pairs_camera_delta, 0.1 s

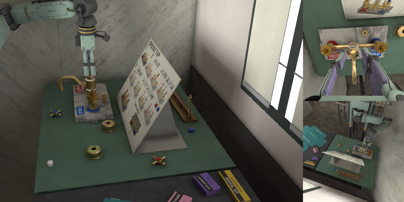R -246 -129 1399, -2 88 47, 16 47 -87, 41. Base. Camera 1456, 2 -89 -46

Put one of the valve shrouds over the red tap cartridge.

position x=+6 y=-6 z=-17 rotation rx=-0.2 ry=-0.2 rz=-0.1 grip=+19 | base forward=+0 left=+0 turn_left=+0.0
